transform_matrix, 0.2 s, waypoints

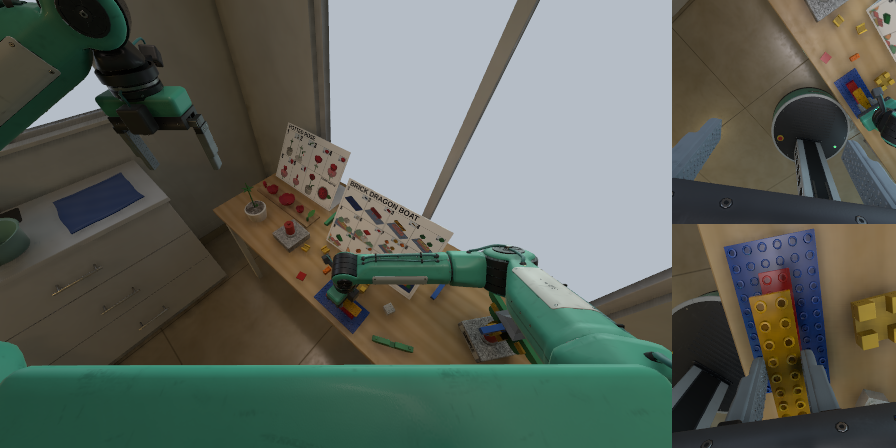R 418 -26 87, 0 -1 -100, 74 -68 0, 31. L 491 287 577, 0 0 -100, 0 -100 0, 110. Base. Camera 133 2 827, 64 0 -77, 0 -100 0
right matrix: 0.676 0.737 -0.003 0.418 0.737 -0.676 -0.009 -0.026 -0.008 0.004 -1.000 0.087; gripper: 0.031
left matrix: 1.000 0.000 -0.002 0.491 0.000 -1.000 -0.001 0.287 -0.002 0.001 -1.000 0.577; gripper: 0.110
base: 0.000 0.000 0.000

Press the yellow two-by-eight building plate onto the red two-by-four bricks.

right matrix: 0.696 0.718 0.001 0.428 0.718 -0.696 -0.007 -0.016 -0.004 0.006 -1.000 0.062; gripper: 0.000
left matrix: 1.000 0.001 -0.001 0.491 0.001 -1.000 0.000 0.286 -0.001 0.000 -1.000 0.578
